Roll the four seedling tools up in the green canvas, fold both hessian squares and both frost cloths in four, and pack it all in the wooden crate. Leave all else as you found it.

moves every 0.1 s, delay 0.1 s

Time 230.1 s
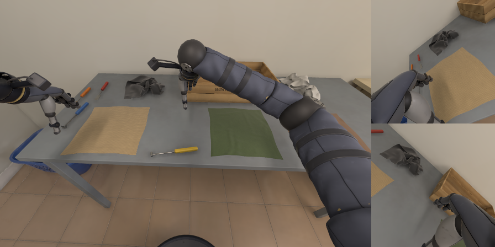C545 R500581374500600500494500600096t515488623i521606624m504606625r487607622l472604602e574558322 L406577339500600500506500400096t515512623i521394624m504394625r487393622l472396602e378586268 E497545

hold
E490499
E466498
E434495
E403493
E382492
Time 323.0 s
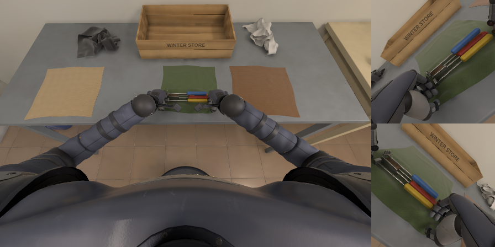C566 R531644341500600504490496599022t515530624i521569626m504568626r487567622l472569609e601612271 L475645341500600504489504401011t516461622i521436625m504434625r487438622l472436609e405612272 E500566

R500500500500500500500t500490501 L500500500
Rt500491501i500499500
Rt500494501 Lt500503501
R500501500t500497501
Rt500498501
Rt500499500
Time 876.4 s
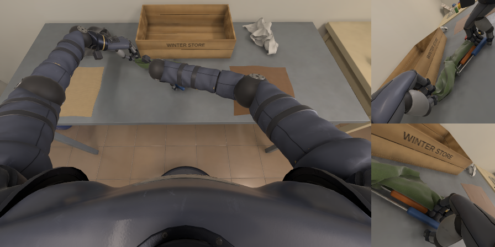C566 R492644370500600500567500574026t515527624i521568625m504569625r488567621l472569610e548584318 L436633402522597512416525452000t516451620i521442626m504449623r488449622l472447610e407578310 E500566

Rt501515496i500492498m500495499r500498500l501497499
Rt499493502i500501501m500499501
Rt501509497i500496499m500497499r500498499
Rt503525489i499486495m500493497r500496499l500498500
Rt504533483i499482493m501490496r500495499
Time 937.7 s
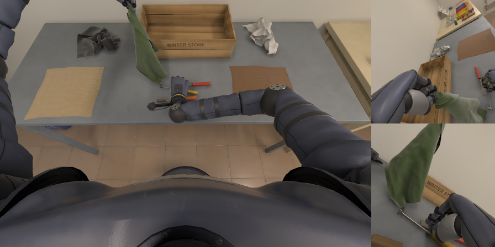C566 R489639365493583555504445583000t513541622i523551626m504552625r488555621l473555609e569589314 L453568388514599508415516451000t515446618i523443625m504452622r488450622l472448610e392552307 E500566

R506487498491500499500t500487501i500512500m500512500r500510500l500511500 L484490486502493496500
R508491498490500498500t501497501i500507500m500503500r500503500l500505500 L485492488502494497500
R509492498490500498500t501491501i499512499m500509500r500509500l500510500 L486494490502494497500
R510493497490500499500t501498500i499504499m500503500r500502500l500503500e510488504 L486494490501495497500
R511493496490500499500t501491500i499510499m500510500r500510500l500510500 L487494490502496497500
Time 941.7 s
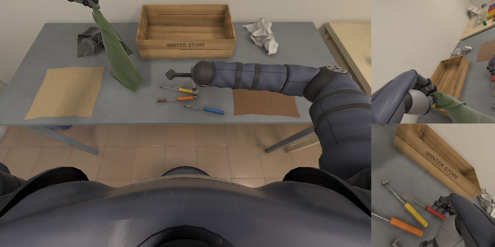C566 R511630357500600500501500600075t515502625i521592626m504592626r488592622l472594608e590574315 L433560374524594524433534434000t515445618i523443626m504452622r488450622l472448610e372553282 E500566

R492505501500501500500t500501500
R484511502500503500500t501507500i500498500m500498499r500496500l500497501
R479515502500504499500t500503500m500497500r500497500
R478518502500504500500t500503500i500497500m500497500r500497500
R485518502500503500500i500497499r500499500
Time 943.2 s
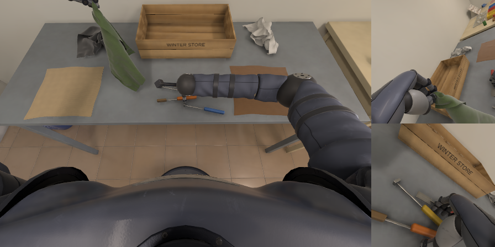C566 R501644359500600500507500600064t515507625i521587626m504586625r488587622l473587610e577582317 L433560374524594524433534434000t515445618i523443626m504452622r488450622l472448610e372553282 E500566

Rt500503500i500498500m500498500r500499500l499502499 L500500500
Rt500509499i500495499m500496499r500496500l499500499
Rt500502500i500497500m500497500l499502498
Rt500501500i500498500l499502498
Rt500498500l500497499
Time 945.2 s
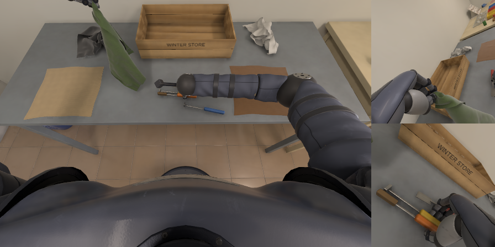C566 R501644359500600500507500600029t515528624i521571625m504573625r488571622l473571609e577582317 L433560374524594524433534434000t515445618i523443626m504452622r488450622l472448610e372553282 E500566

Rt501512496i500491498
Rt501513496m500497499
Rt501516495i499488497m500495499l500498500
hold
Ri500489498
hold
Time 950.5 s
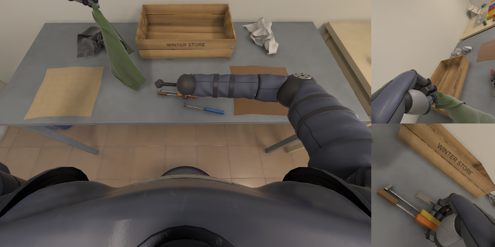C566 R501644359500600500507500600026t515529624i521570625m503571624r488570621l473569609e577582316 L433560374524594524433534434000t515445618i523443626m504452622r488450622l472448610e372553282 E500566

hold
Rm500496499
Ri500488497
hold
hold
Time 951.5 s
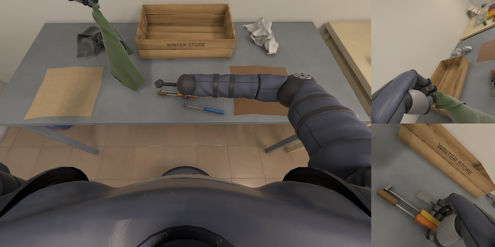C566 R501644359500600500507500600026t515529624i521570626m503570625r488570621l473567609e577582317 L433560374524594524433534434000t515445618i523443626m504452622r488450622l472448610e372553282 E500566

hold
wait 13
Rm501496499
hold
hold
hold
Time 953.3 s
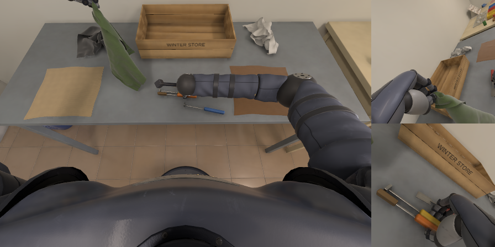C566 R501644359500600500507500600026t515529624i521570626m504570625r488570622l473567609e577582317 L433560374524594524433534434000t515445618i523443626m504452622r488450622l472448610e372553282 E500566

hold
hold
Ri499488497
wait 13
Rm500496499r501498500
hold
hold
hold
hold
hold
hold
hold
hold
Rr500498500
hold
Rt502517495
Rr500497499
hold
R504499499
R509498499500501500500t501518495r500498500
R515497498
R521496497500502500500
R524496496500502500500r500497499
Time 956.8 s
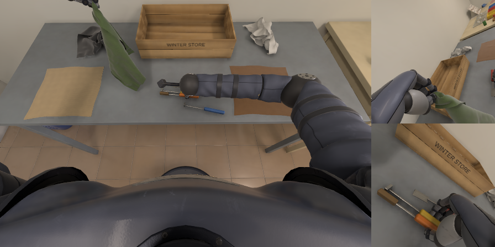C566 R506643358500600500508500600026t516529624i521570626m504570625r488569622l473567609e583581315 L433560374524594524433534434000t515445618i523443626m504452622r488450622l472448610e372553282 E500566

R524498495500502500500
R524499494500503500500e520495493
R525500492500504500500r500498500e521495492
R526500490500504500500e521497490
R526500488500505500500
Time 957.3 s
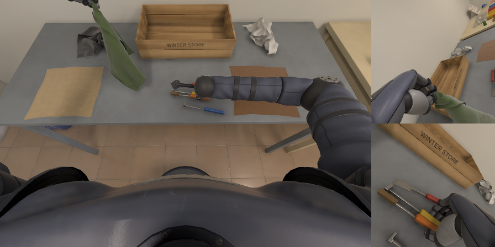C566 R519642354500600501514499599026t516529624i521570626m504570625r488569622l473567609e595580310 L433560374524594524433534434000t515445618i523443626m504452622r488450622l472448610e372553282 E500566

R526500488500505500500
R525501488499505500500r500497499
R522501489499505500500
R519500490500503500500
R516500492500502500500r500498500
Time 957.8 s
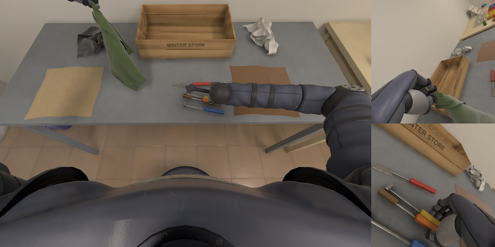C566 R533643348500600500523500597026t516529624i521570626m504570625r488569622l473567609e606579303 L433560374524594524433534434000t515445618i523443626m504452622r488450622l472448610e372553282 E500566

R512502495e508496495
R507503498
R504503499r500497499
R502502499
hold
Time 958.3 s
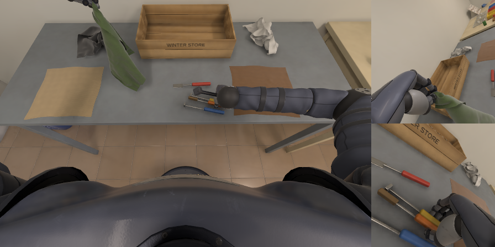C566 R537644346500600500525500597026t516529624i521570626m504570625r488569622l473567609e608578301 L433560374524594524433534434000t515445618i523443626m504452622r488450622l472448610e372553282 E500566

Rt500518495
hold
hold
Rt500518494
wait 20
Rt499518495
hold
hold
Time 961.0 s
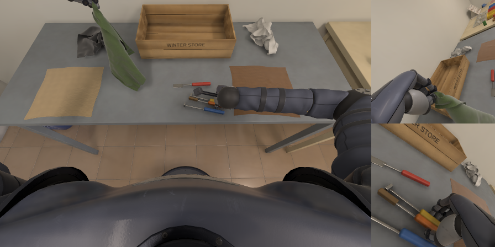C566 R538644346500600500524500597026t515529624i521569626m504570625r488569622l473567609e609578301 L433560374524594524433534434000t515445618i523443626m504452622r488450622l472448610e372553282 E500566

Rt500518494i500488497m500496499
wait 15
Rt501518495
hold
hold
hold
Rt501518494
hold
hold
hold
hold
hold
hold
hold
hold
hold
hold
hold
hold
hold
Rt500515496i500490498m500497499r501498500 L500499500
R500499500t500506498i500496499m500499499r500499500 L500498500
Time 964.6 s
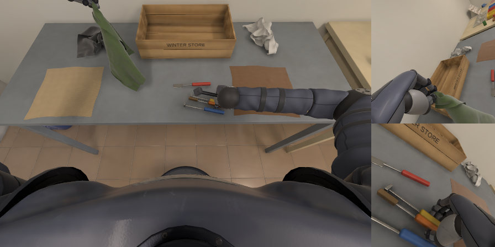C566 R538644346500600500524500597026t515529624i521569626m504570625r488569622l473567609e609578301 L433560374524594524433534434000t515445618i523443626m504452622r488450622l472448610e372553282 E500566

R500495500t500499500i500501500m500501500r500501500l500501500 L501495500500500499500
R499488501 L502491499501500499500
R497477502t500499500i500502500m500502500r500502500l500502500 L503488499502500498500
R495468502501499500500i500501500m500501500r500501500 L503486499502500497500
R490470503504495499500t500496500i500504500m500504500r500504500l500505500e498488508 L503488499502500498500
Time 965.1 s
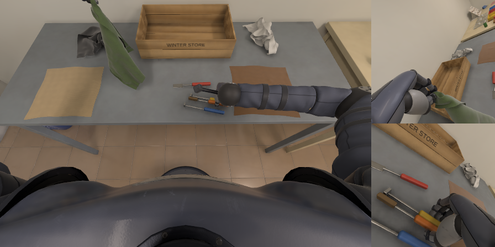C566 R537637347499600500524500597030t515526624i521572626m504572625r488571622l473568609e609575303 L434556374526593526434537435000t515445618i523443626m504452622r488450622l472448610e372552283 E500566

R485478504507491499500t500494500i500503500l500508500e496490508 L502490500502500498500
R482483504509488499500t500492500i500504500m500504500r500506500l500509500 L501492500502500498500
R480486504510486499500i500502500m500501500r500503500 L501493500
R479489504510486500500t500495500i500502500m500502500r500503499l500504500 L501494500501500499500
R480491504510486500500i500502500m500502500 L501494500
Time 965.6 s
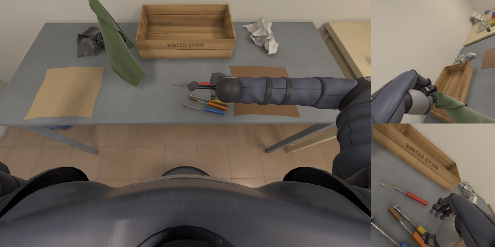C566 R527626349500599516504484599043t515518624i521576626m504576625r488577622l473578609e607572306 L435551374529591528435541436000t515445618i523443626m504452622r488450622l472448610e373552283 E500566

R480492503511485500500r500502500 L501496499501500499500
R479492503511485501500t500498500i500502500m500502500l499502500 L501496499
R478493503511486501500r500501500e499500502 L500496500501500499500
R478494504511486502500t500498500i500502500m500502500r500502500l500502500e498500502 L500496500
R479494505510486504500e500501500 L500497500501500499500e500496498
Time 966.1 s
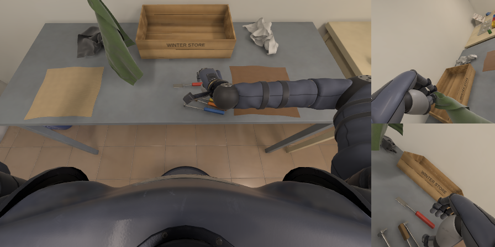C566 R515621352492593535477464591049t515515624i521579626m504579625r488579622l472582609e605573307 L435548374531590530436543437000t515445618i523443626m504452622r488450622l472448610e373552283 E500566

R479494504510486505500t500498500m500502500r500502500l500501500e501502498 L500496500
R479494504510486505500i500501500l500501500 L500496499501499499500
R479495503510486506500t500498500i500502500r500501500l500502500 L500497499
R480496503510486507500r500501500l500501500 L500498500
R481496505510486507500t500498500i500502500m500502500r500502500l500501500 L500497500501500499500
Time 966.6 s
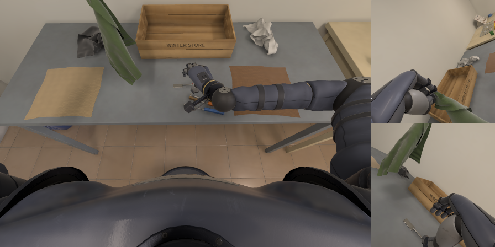C566 R504618355475585546460447575053t515513624i521581626m504581625r488581622l473584609e605574306 L435547374532589531437545437000t515445618i523443626m504452622r488450622l472448610e372550282 E500566

R481496505509486507500 L501497500
R480496504509486508500t500498500r500502500l500502500e498512496 L500498500
R481498503509486509500i500501500r500501500l500501500e496518493 L500498500
R482498503509487509500i500501500m500501500r500501500l500501500e495524489 L500498500501500499500
R484499503509488508500e492528487
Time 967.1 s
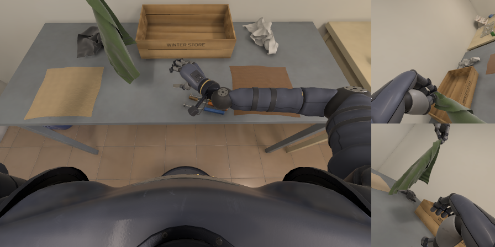C566 R491615357448569550452428549057t515510624i521583626m504583625r488584622l473586609e604584302 L435545374533589532437546437000t515445618i523443626m504452622r488450622l472448610e372550282 E500566

R485500502508489507500t500499500i500501500m500501500r500501500l500501500e490532484
R489500502506492506500
R493501502504495504500
hold
R499500500501499501500
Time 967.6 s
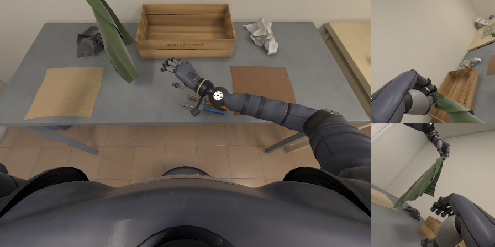C566 R484615358434558548453418534059t515510624i521584626m504584625r488585622l473587609e599597295 L435545374533588533438547438000t515445618i523443626m504452622r488450622l472448610e372550282 E500566

R500499500
hold
hold
hold
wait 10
R500495504496500501500
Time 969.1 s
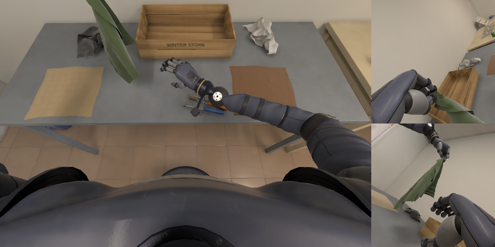C566 R484615358433557548453418533059t515509624i521584626m504584625r488585622l473587609e599598294 L435545374533588533438547438000t515445618i523443626m504452622r488450622l472448610e372550282 E500566

R499489509491501502500
R498485513487501503500
R498483516485501504500
R498482516484501504500
R498481515483501504500l500499500
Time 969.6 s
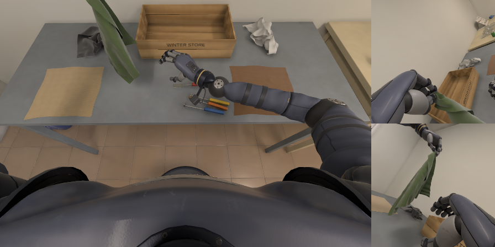C566 R483608364430562536458424550059t515509624i521584626m504584625r488585622l473587609e599584305 L435545374533588533438547438000t515445618i523443626m504452622r488450622l472448610e372550282 E500566

R498482516483501504500
R497484516484501504500r500499500
R496485515484501504500
R496485515483501504500
R496485515483501504500t500501500
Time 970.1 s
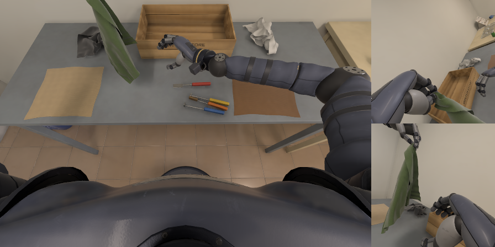C566 R481600372426565518464439571059t515509624i521584626m504584625r488584622l473586609e597570313 L435545374533588533438547438000t515445618i523443626m504452622r488450622l472448610e372550282 E500566

R496485515484501504500
R495486514484501504500t501506500i500498500m500499500
R495487514484501504500t500501500r500499500l500499500
R494488514484501504500t500506500i500497500m500498500
R493488515483502504500t499500500i500500499m501500500r500499500l500499500
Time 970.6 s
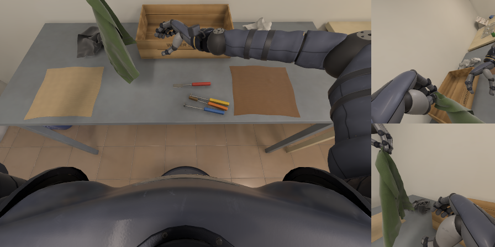C566 R478592379421561499469462587055t515513624i521583626m504583625r488584622l473586609e591554320 L435545374533588533438547438000t515445618i523443626m504452622r488450622l472448610e372550282 E500566

R492489514484502504500t500499500i500500499m500499500r500499500
R491490512485501504500t500498500i500499500m500499500r500498500l500499500
R490491511487501503500i500499500r500499500
R490492509489501503500r500499500l500498500
R489495507491500502500t501505500i500498500m500499500r500499500
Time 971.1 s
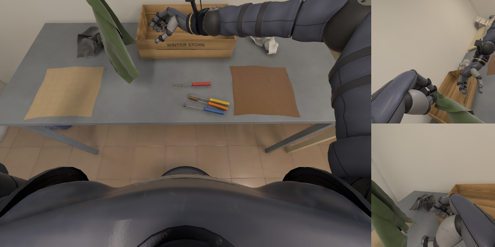C566 R473586386416552484474488596053t515513624i521581625m504582625r488582622l473584609e580540324 L435545374533588533438547437000t515445618i523443626m504452622r488450622l472448610e372550282 E500566

R489496505492500502500t501500500i500500501m500500501r500498500
R489497503495501501500t500505500i500497500m500498500
R489499501497501501500t499500500i500498500m500497500r500498500l500498500
R487501499t500506500i500497500m500498500
R484505497t500499500i499500500r500498500
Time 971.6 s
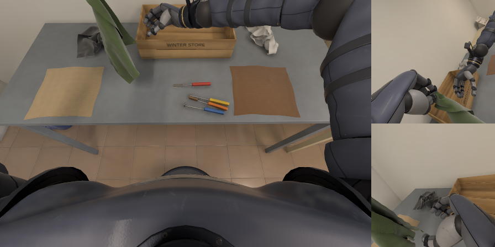C566 R467584388415547478475499597047t515516624i521578625m504580625r488580622l473582609e571536326 L435545374533588533438547438000t515445618i523443626m504452622r488450622l472448610e372550282 E500566

R483508497t500499500i500499500m500498500
R482510495t500499500m500499500l500499500
R486509496m500498500r500499500
R490506497500500500500
R495504498
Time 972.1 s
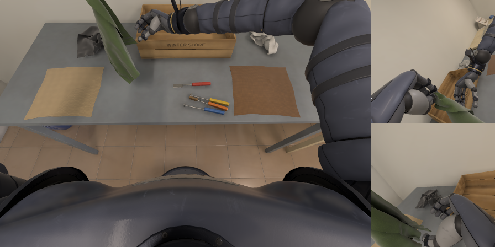C566 R457588386414547478475500597045t515517624i521577625m504577626r488578622l473580609e564541327 L435545374533588533438547438000t515445618i523443626m504452622r488450622l472448610e372550282 E500566

hold
hold
hold
R495503498t500503500i500498500m500499500r500498500l499498500
R488506497t501510498i500495499m500497499r500495500l499494500
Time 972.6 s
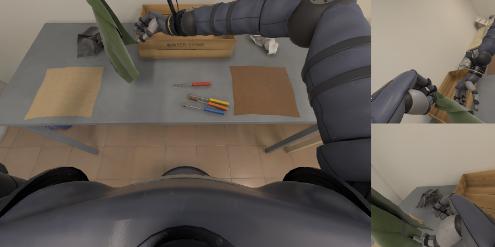C566 R455590385414547478475500597044t515518624i521577625m504577626r488577622l473579609e563542327 L435545374533588533438547438000t515445618i523443626m504452622r488450622l472448610e372550282 E500566

R484508496t500501500i500498500m500498500l500495500
R484509496t500507499i500496499m500497499r500494500l500494500
R489506496t499500501i500498500m500497500r500497500l500497500
R496502498t500502500i500496500m500495500r500497500l500497500
Rt500501501
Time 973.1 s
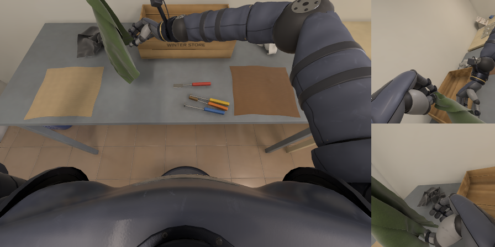C566 R449593384415547478475500597032t515524624i521571625m504571625r488570622l472572609e558545327 L435545374533588533438547438000t515445618i523443626m504452622r488450622l472448610e372550282 E500566

R500500500i500497500m500497500
Rt500507499i500498500r500496500l500497500
Rt500503500m500497501l500497500
Rt500503500i500497500m500496500r500497500l500496500
Rm500496500
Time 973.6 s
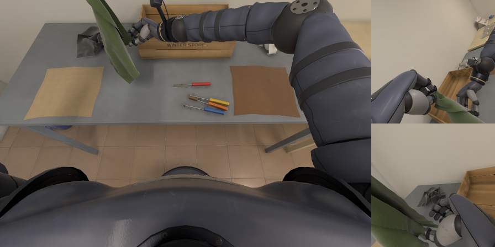C566 R449593384415547478475500597023t515529624i521567625m504566626r488565622l472568609e558545327 L435545374533588533438547438000t515445618i523443626m504452622r488450622l472448610e372550282 E500566

Ri500497501r500499500
Rt501509498i500497499m500497499
Rt500503500i500498500m500497500r500497500l500496500
Rt500501500i500499500m500499500r500496500
Rt500508497i500494499m500498499
